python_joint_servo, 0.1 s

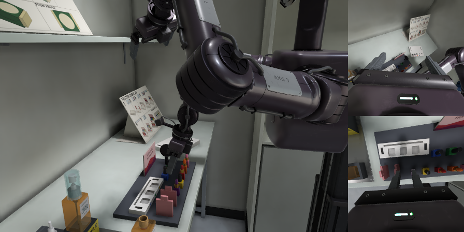R joints 105 2 -111 99 -68 -5 8, 451 59 138, 28 3 -96, -1 -100 -3, 30. L joints 104 44 -50 101 -84 14 -55, 510 70 544, 43 -65 -62, -63 -71 31, 110. Torso joints 764. Base. Camera 265 804 559, 22 -93 -29, -97 -23 0
right.servo_j([1.827, 0.039, -1.929, 1.731, -1.191, -0.091, 0.133])
right.gripper.move(0.030)
left.servo_j([1.812, 0.776, -0.877, 1.768, -1.461, 0.248, -0.961])
left.gripper.move(0.110)
torso.move(0.764)
base.move(0.000, 0.000, 0.000)

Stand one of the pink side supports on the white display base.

right.servo_j([1.796, -0.090, -1.926, 1.593, -1.211, -0.057, 0.110])
left.servo_j([1.812, 0.773, -0.878, 1.768, -1.460, 0.246, -0.959])
